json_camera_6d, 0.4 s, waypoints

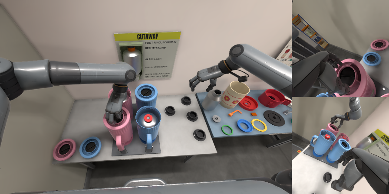R 287 -44 654, 0 61 79, -99 -12 9, 60, tips 17 8 124, 27 85 125, 6 85 125, -13 40 67. L -147 84 615, 0 61 79, 31 -75 58, 64, tips 17 -6 124, 27 -85 125, 6 -87 125, -13 -40 67. Base. Camera 870, 0 -61 -79
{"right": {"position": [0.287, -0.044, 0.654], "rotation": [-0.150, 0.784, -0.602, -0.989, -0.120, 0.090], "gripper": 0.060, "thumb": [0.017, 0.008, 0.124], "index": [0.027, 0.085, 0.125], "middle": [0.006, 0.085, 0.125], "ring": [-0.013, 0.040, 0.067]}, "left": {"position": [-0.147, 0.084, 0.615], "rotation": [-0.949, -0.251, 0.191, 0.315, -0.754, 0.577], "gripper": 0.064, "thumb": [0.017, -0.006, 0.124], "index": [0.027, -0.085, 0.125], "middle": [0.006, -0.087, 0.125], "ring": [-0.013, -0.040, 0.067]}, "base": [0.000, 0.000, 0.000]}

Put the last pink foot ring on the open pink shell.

{"right": {"position": [0.286, -0.044, 0.654], "rotation": [-0.137, 0.785, -0.605, -0.991, -0.108, 0.084], "gripper": 0.060, "thumb": [0.017, 0.008, 0.124], "index": [0.027, 0.085, 0.125], "middle": [0.006, 0.085, 0.125], "ring": [-0.013, 0.040, 0.067]}, "left": {"position": [-0.148, 0.082, 0.613], "rotation": [-0.854, 0.413, -0.315, -0.520, -0.680, 0.517], "gripper": 0.047, "thumb": [0.017, -0.013, 0.124], "index": [0.027, -0.079, 0.125], "middle": [0.006, -0.078, 0.125], "ring": [-0.013, -0.040, 0.067]}, "base": [0.000, 0.000, 0.001]}
